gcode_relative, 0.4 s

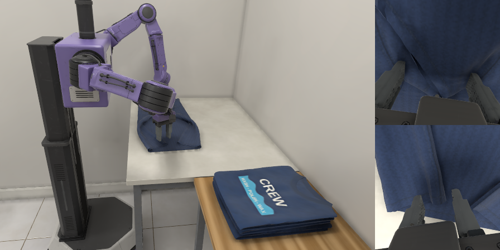R 361 -108 46, 0 0 -100, 88 47 0, 43. L 384 246 17, 0 0 -100, 100 -3 0, 94. Base. Camera 244 -1195 638, 18 88 -44, 98 -18 6

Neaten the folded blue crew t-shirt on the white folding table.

T1 G91 G1 X-2.0 Y0.7 Z-17.2 A-0.2 B0.2 C-0.1 S38.4
